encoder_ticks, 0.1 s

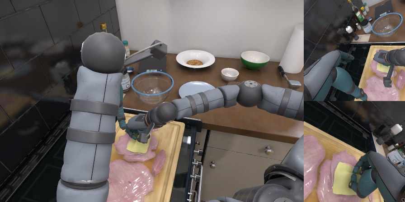R joints 86 -20 -96 55 -125 57 -123, 495 240 15, 7 4 -100, 86 50 9, 0, tips 18 35 106, 19 53 108, 7 44 67, -10 42 59, -22 40 53. L joints 113 72 -65 103 88 -103 30, 406 318 279, 0 0 -100, -100 0 0, 96, tips 15 12 123, 21 -106 124, 4 -106 125, -13 -107 122, -28 -104 102. Torso joints 728. Camera 47 389 594, 69 -34 -64, -48 -87 -5
3023,1825,959,2671,624,2691,645,0,18,35,106,19,53,108,7,44,67,-10,42,59,-22,40,53,3335,2865,1311,3219,3053,880,2389,96,15,12,123,21,-106,124,4,-106,125,-13,-107,122,-28,-104,102,728

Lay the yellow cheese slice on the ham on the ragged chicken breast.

3023,1825,959,2671,624,2691,645,8,18,30,106,18,65,108,7,42,72,-10,41,62,-22,40,56,3335,2865,1311,3219,3053,880,2389,96,15,12,123,21,-106,124,4,-106,125,-13,-107,122,-28,-104,102,728
